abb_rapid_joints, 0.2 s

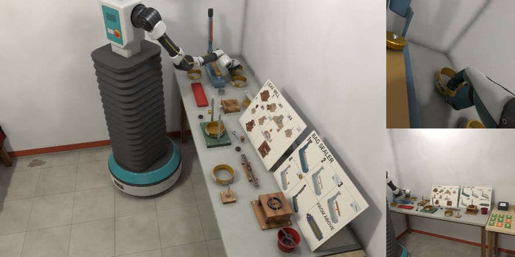R joints 22 18 62 42 -35 -30, 598 -359 29, 30 5 -95, 94 14 30, 10, tips 16 34 124, 23 59 125, 6 59 125, -10 40 66, -21 39 60. Torso joints 429. Base. Camera -1148 -1442 1215, 59 49 -65, 64 -77 0
MoveAbsJ [22.2,18.5,62.4,41.6,-34.6,-30.4], vmax, fine, tool0;
g_MoveTo 10.2;
Set_thumb [15.6,34.1,124.2];
Set_index [23.4,59.4,125.2];
Set_middle [6.1,59.3,124.9];
Set_ring [-9.8,40.3,66.0];
Set_little [-21.4,38.7,59.8];
Set_torso [428.6];
Set_base [0.0,0.0,0.0];

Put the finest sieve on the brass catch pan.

MoveAbsJ [22.2,18.3,62.0,41.7,-34.2,-30.8], vmax, fine, tool0;
g_MoveTo 3.3;
Set_thumb [14.6,38.1,124.2];
Set_index [23.4,55.4,125.1];
Set_middle [6.1,55.3,124.9];
Set_ring [-9.8,40.4,66.0];
Set_little [-21.2,38.6,59.8];
